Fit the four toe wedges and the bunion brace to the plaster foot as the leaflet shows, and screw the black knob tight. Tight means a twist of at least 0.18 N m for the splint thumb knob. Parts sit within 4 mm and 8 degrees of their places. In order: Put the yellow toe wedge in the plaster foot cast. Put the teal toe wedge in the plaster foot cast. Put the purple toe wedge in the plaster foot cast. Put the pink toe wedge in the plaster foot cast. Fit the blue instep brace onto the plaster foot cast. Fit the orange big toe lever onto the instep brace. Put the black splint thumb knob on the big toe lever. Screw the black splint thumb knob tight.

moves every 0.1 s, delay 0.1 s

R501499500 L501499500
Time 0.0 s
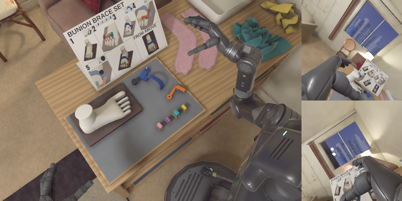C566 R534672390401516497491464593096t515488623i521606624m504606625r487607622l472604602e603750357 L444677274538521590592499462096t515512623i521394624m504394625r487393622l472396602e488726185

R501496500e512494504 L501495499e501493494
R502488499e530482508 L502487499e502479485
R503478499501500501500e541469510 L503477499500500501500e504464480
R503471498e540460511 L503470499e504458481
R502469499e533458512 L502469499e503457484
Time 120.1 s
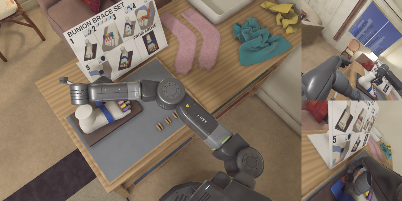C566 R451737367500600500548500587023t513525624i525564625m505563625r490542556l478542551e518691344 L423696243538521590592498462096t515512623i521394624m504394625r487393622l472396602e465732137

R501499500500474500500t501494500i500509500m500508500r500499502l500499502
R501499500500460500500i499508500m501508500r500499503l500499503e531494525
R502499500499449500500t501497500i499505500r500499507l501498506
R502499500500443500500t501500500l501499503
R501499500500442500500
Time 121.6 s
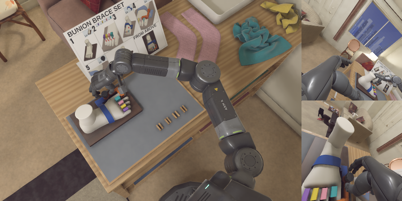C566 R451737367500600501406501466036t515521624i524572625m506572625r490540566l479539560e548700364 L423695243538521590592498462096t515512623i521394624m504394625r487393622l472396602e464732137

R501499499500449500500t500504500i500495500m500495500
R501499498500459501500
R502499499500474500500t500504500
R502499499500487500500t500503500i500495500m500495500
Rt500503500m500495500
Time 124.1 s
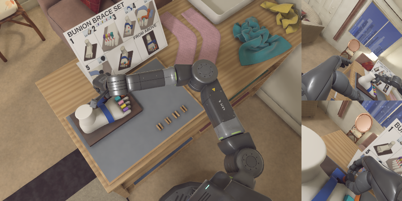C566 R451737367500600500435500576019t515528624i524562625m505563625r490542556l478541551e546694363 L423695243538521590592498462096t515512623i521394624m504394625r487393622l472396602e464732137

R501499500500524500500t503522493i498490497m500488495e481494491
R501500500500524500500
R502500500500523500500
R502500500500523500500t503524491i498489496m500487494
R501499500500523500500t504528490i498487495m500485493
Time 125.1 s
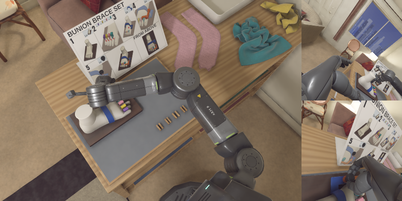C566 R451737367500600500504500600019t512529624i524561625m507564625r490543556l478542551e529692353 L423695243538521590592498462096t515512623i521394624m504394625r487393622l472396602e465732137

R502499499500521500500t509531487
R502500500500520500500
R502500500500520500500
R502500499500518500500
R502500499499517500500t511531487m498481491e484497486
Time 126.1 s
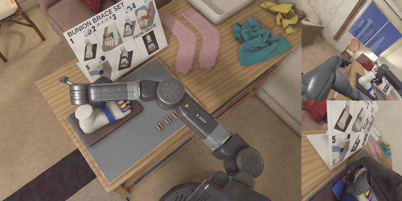C566 R451737367500600501554500584018t511530623i525561625m504565625r490543556l478542551e517691343 L423696243538521590592498462096t515512623i521394624m504394625r487393622l472396602e465732137

hold
Rt513530488i496485494m501480491
hold
hold
R501499499499499500500t507516495i498492497m500490496
R501498500499497500500t499500500i500499500m499500500
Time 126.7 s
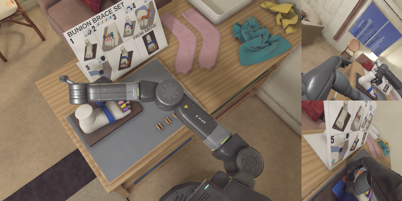C566 R451737367500600500556500583019t512530623i524562625m506564625r490543556l478542551e516691342 L423695243538521590592498462096t515512623i521394624m504394625r487393622l472396602e465732137

R501498500499495500500t499500500i501500500m499501500
R502498500500495500500t499499500i500501500m499502500
R502498500500495500500t500499500i500501500m499502500
R501496500500495500500t500501499i499499499m500500499
R501487500t501495500i500506500m500505500r500499501l500499501
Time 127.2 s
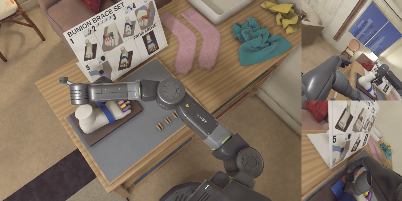C566 R451737367500600500549500587024t511527624i525564626m505567626r490543556l478542551e518690344 L423696243538521590592498462096t515512623i521394624m504394625r487393622l472396602e465732137

R502477500500498501500t502489500i500514500m501510500r500499502l501497503e500483497
R506466498501496501500t503483500i499520499m501516500r500498506l500498505e507471499
R510461495503492502500t502482501i499519500m501517500r500499504e516465504
R516463491507484504500t502487501i499513500m501513500r500498506l500500503e530462513
R520469488510477506500r500499505e542466520
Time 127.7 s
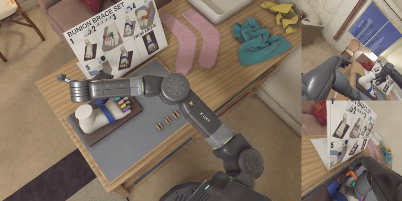C566 R453724365498600503541498591061t514509624i524585625m506585626r490541561l478539556e525677346 L423695243538521590592498462096t515512623i521394624m504394625r487393622l472396602e465732137

R525474485511472507500l501500502e549473523
R527475484512470507500
R527477483512469507500r500500501l501500502
R526475483513469508500l500500502
R526475483512471507500
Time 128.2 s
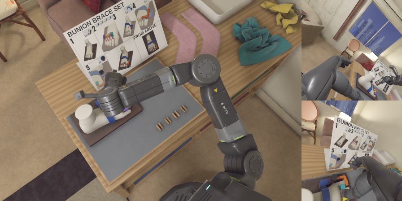C566 R463711359481597518496481598070t515504625i524589625m506589626r490540566l479539558e549669357 L423695243538521590592498462096t515512623i521394624m504394625r487393622l472396602e465732137

R525478485511473507500
R520482488509478505500
R514487492506484504500
R508493496503491502500
hold
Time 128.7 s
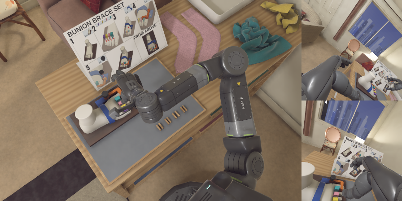C566 R472702353465591523464464586070t515504625i524589625m506589626r490540566l478539559e567671362 L423695243538521590592498462096t515512623i521394624m504394625r487393622l472396602e465732138

hold
R501499499
hold
hold
hold
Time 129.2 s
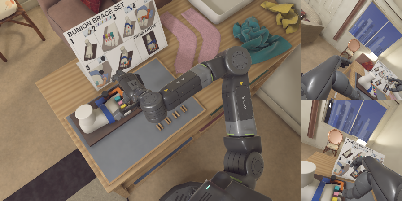C566 R472702353464591523463464586070t515504625i524589625m506589626r490540566l478539559e567671362 L423695243538521590592498462096t515512623i521394624m504394625r487393622l472396602e465732137

hold
hold
hold
hold
hold
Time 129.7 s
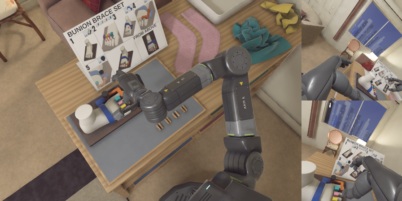C566 R472702353464591523463464586070t515504625i524589625m506589626r490540566l478539559e567671362 L423695243538521590592498462096t515512623i521394624m504394625r487393622l472396602e465732137

done
